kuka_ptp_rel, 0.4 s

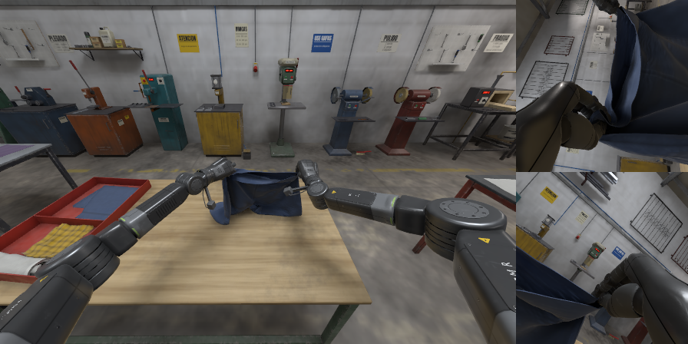R joints 84 33 -107 75 -19 -43 116, 738 -191 1081, 78 0 -63, 63 5 78, 0, tips 11 50 122, 22 48 125, 2 54 128, -13 47 122, -28 49 109. L joints 63 28 -60 66 71 -14 -58, 737 123 1080, 85 -1 -53, -25 88 -41, 0, tips 12 -50 120, 22 -58 126, 2 -58 126, -12 -49 122, -28 -51 109. Torso joints 383. Base. Camera 85 -2 1496, 84 -1 -54, -1 -100 0

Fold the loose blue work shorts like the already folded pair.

R: PTP_REL {A1 -6.07, A2 6.30, A3 -2.22, A4 12.14, A5 -2.96, A6 -7.01, A7 0.88}
L: PTP_REL {A1 -5.59, A2 5.40, A3 -2.65, A4 10.30, A5 -0.44, A6 -7.82, A7 4.38}
SET_torso({t1 2.0})
